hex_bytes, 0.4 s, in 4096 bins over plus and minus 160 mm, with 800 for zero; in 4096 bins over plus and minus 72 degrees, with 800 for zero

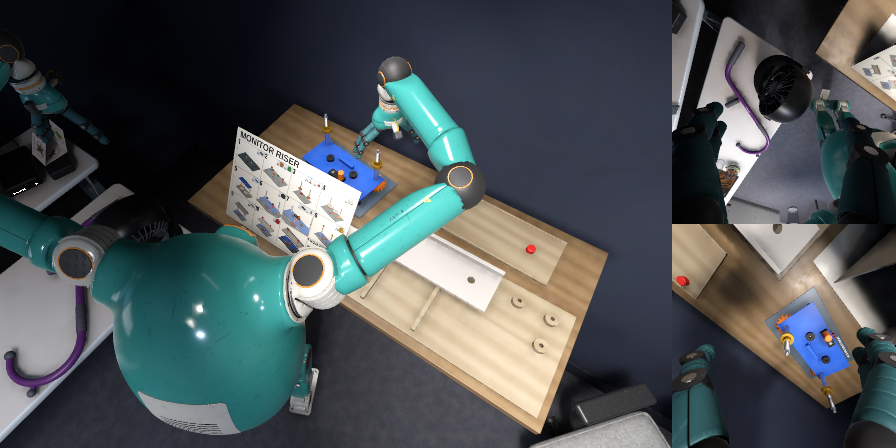R 116 773 737, 2 100 4, -97 3 -23, 126, tips 0 -84 140, 12 83 140, -12 83 141. L -658 659 683, 1 100 -1, 99 -1 -13, 126, tips 0 75 145, 12 -74 147, -12 -74 147. Base. Camera 1876, -2 84 54, 100 3 0

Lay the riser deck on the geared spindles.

B46564A488287E267E2A780092085180071A850800710854800800800800800800000800800800800800800800800800800800800
